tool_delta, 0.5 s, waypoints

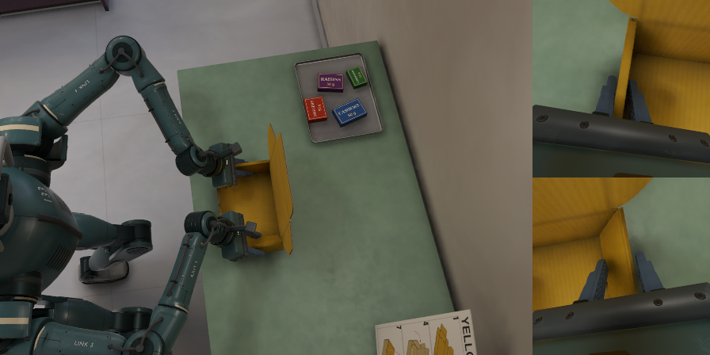R -47 1365 358, 59 81 -1, 15 -12 -98, 41. L -78 1388 575, 61 77 20, 12 16 -98, 17. Base. Camera 2215, -2 93 37, 100 2 0

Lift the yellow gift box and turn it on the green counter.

R493511521494507497471 L492499514503501501496 B500500500
